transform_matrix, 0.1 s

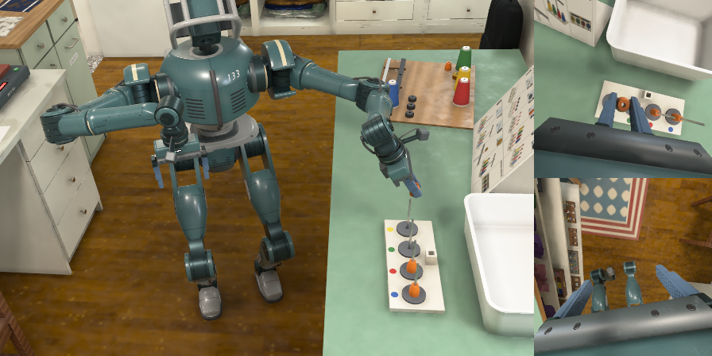R 392 -140 209, 0 0 -100, 0 -100 0, 110. L 594 425 186, 15 48 -86, 95 -31 -1, 23. Base. Camera 1620 -140 1168, -76 14 -63, 23 97 -7
right matrix: 1.000 0.000 0.000 0.392 0.000 -1.000 -0.001 -0.140 0.000 0.001 -1.000 0.209; gripper: 0.110
left matrix: 0.277 0.949 0.149 0.594 0.818 -0.315 0.482 0.425 0.505 -0.011 -0.863 0.186; gripper: 0.023
base: 0.000 0.000 0.000

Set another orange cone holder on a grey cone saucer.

right matrix: 1.000 0.000 0.000 0.392 0.000 -1.000 0.000 -0.140 0.000 0.000 -1.000 0.209
left matrix: 0.301 0.938 0.174 0.637 0.807 -0.347 0.477 0.405 0.508 -0.003 -0.861 0.185; gripper: 0.001
